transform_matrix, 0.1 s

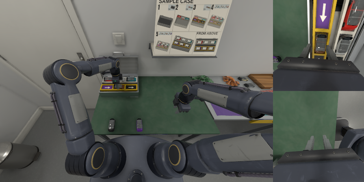R 320 -262 157, 0 0 -100, -100 0 0, 30. L 565 155 123, 0 0 -100, 100 -1 0, 54. Base. Head 0 52. Camera 48 0 706, 61 0 -79, 0 -100 0
right matrix: 0.000 -1.000 -0.003 0.320 -1.000 0.000 -0.001 -0.262 0.001 0.003 -1.000 0.157; gripper: 0.030
left matrix: 0.006 1.000 0.002 0.565 1.000 -0.006 0.002 0.155 0.002 0.002 -1.000 0.123; gripper: 0.054
base: 0.000 0.000 0.000
head: 0.001 0.909

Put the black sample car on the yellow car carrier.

right matrix: 0.000 -1.000 -0.003 0.319 -1.000 0.000 -0.001 -0.262 0.001 0.003 -1.000 0.157
left matrix: 0.049 0.999 0.001 0.534 0.999 -0.049 0.002 0.155 0.002 0.001 -1.000 0.138; gripper: 0.057
